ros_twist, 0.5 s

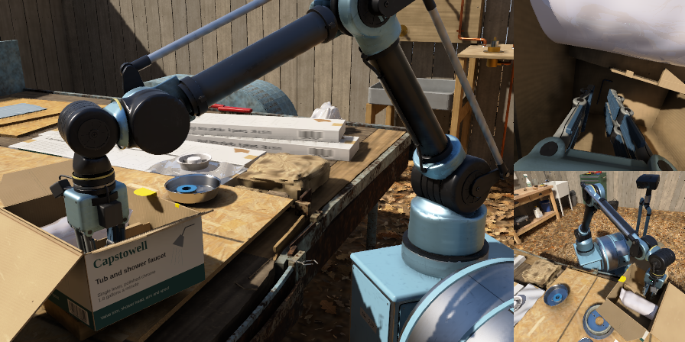R 72 784 139, -1 1 -100, 50 -86 -1, 27. Camera -749 749 594, 91 -25 -33, -28 -96 -2

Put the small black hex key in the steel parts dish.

twist: {linear: {x: 0.003, y: 0.002, z: -0.022}, angular: {x: 0.00, y: -0.01, z: -0.02}}
gripper: {position: 0.017}
